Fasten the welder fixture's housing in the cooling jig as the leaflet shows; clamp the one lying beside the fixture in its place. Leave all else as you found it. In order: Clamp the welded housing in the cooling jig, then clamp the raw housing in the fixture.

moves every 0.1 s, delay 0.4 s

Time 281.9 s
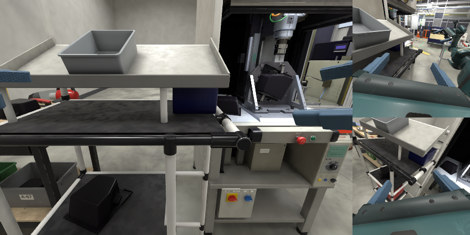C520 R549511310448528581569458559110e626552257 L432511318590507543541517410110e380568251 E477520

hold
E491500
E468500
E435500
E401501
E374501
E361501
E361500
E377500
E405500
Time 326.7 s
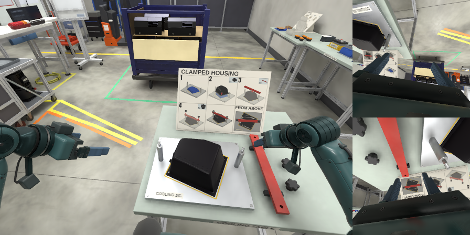C540 R581617346501584554400499503058e599604250 L435592330530574560411500546110e405606248 E491540

hold
hold
hold
R502510493500502500500
R505520488499504499500
R504524490
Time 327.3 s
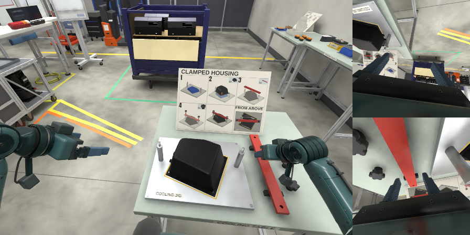C540 R585627346504584554400500508058e597605247 L435592330530574560411500546110e405606248 E491540

R501521497
R500513500
R500504500500500500466
hold
hold
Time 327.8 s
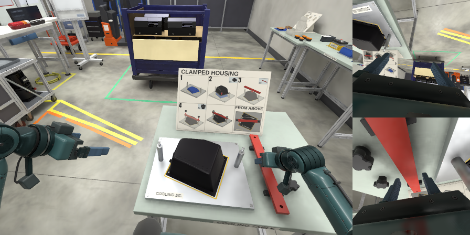C540 R586636342507585553401501511058e595607241 L435592330530574560411500546110e405606248 E491540

hold
hold
hold
hold
hold
hold
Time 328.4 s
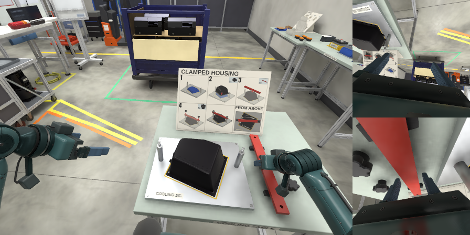C540 R586637342507585553401501511048e595607241 L435592330530574560411500546110e405606248 E491540

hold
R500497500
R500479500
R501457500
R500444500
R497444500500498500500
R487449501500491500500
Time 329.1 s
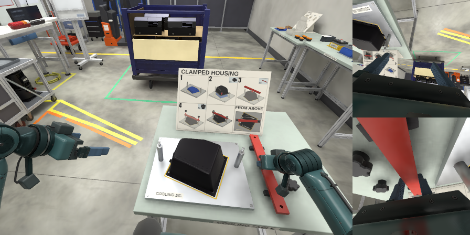C540 R586636342507585553401501511036e595606242 L435592330530574560411500546110e404606248 E491540

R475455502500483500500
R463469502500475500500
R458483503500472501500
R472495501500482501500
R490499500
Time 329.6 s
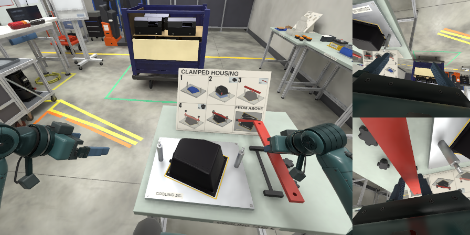C540 R582609343502585553400501503024e602601254 L435592330530574560411500546110e405606248 E491540

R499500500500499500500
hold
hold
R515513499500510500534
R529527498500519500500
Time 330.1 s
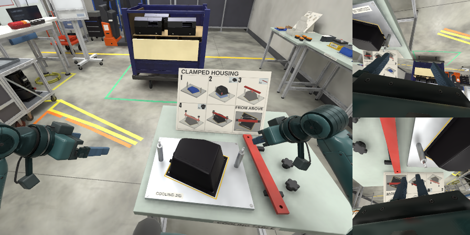C540 R569603343486585551404500473024e603598259 L435592330530574560411500546110e405606248 E491540

R531536498500520500500
R524538498500516500500
R514540499500510499500
R506538499
R501524500
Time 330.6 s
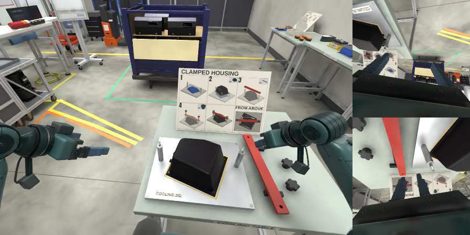C540 R577610343495585553401500489038e602601252 L435592330530574560411500546110e405606248 E491540

R500509500
hold
hold
R500509500
R500518501
